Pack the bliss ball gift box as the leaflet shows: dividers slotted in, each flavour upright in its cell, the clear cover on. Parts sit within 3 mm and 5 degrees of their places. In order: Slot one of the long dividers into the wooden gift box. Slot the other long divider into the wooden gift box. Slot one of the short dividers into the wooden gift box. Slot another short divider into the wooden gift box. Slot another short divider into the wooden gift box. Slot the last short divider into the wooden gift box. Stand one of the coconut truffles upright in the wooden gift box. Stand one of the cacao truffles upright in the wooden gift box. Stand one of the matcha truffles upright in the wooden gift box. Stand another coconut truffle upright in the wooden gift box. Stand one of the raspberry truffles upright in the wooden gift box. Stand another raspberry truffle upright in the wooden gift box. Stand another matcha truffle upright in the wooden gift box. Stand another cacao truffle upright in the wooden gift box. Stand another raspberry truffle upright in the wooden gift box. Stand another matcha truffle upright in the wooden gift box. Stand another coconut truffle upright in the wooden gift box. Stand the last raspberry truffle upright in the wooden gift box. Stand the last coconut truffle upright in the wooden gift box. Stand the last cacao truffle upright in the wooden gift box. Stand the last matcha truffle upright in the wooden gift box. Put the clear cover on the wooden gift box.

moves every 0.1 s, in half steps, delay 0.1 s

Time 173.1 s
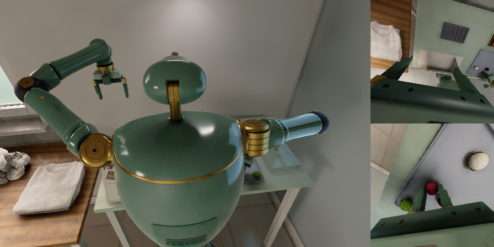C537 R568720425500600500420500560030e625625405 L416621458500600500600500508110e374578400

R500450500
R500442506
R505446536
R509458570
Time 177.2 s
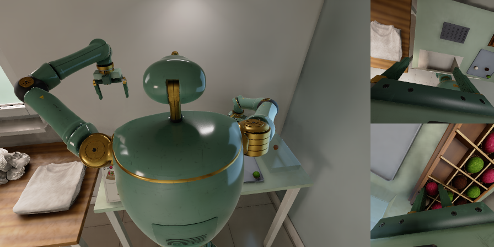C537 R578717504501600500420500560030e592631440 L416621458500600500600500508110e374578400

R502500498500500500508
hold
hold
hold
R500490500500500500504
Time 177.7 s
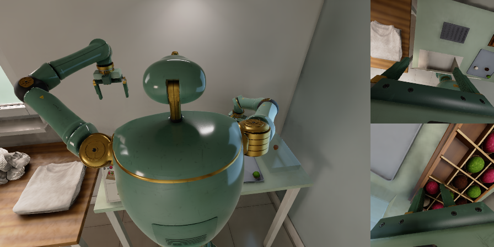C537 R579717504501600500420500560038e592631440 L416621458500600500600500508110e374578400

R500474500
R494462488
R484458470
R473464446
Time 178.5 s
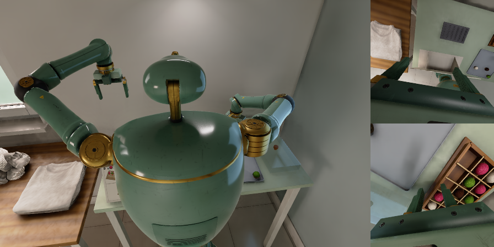C537 R570707488501600500420501560042e605622432 L416621458500600500600500508110e374578400

R450500403498500500500
R448502403
R448502403
R448502403
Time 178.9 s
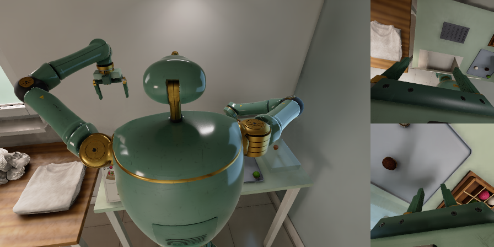C537 R559707467501600501420500560042e611621427 L416621458500600500600500508110e374578400

R450500403
R450504403
R450510405
R459516423e478518518
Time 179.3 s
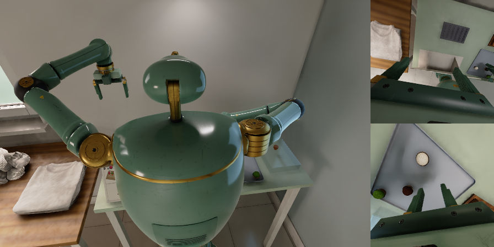C537 R548708445501600500420500560042e611624426 L416621458500600500600500508110e374578400

R473526448
R486524472500498500500
R496512488
hold
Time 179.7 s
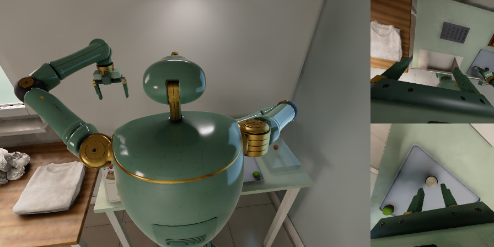C537 R541712433501600500420500560042e607628430 L416621458500600500600500508110e374578400

hold
R500518496
R498534494
R500536496
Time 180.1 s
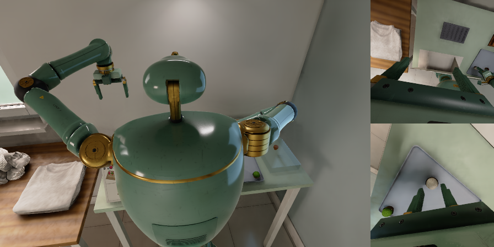C537 R541714433501600500420500560042e607629430 L416621458500600500600500508110e374578400

R500528498
R500514500
R500502500500500500500
hold
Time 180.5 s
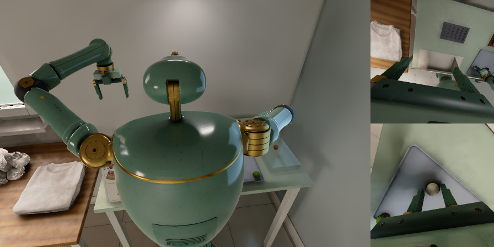C537 R541720432501600500420501560042e605633430 L416621458500600500600500508110e374578400

hold
R500500500500500500486
hold
hold
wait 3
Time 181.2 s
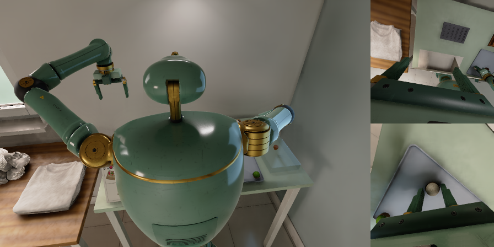C537 R541720432501600500420501560032e605633430 L416621458500600500600500508110e374578400

hold
hold
R500484498
R500466498
R500450498
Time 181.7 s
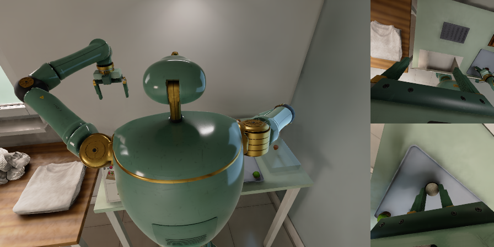C537 R541718432501600500420501560031e605632430 L416621458500600500600500508110e374578400

R500442506
R501446534
R501456566
R503472588
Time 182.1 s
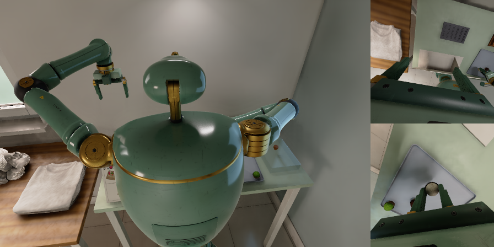C537 R541706437501600500420501560031e607625430 L416621458500600500600500508110e374578400

R504488598
R504496600
R504498598
R504498598502500502500
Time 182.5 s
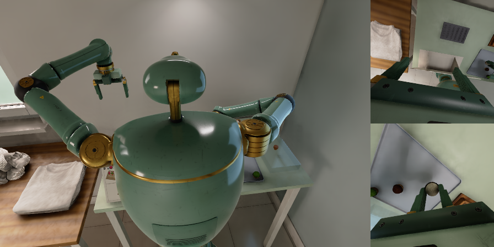C537 R542704459501600499420501560031e604622433 L416621458500600500600500508110e374578400

R504498600
R504498600
R504500600
R504504596
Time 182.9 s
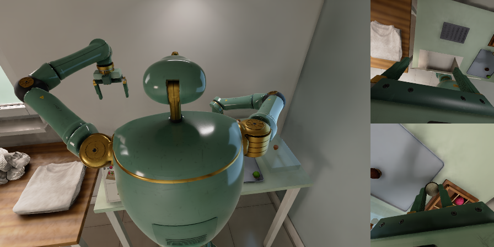C537 R543704481500600499420501560031e596621439 L416621458500600500600500508110e374578400

R503510590
R503520566
R503526540
R502516516
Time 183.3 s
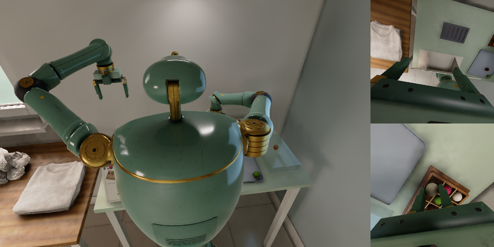C537 R544707498500600499420501560031e585624445 L416621458500600500600500508110e374578400

R500506502
hold
hold
R500512500
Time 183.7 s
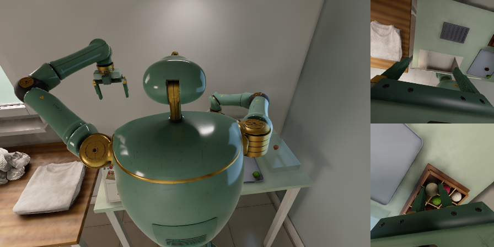C537 R544709499501600500420501560031e583626445 L416621458500600500600500508110e374578400

R500526500
R500530498
R500528498
R500522498
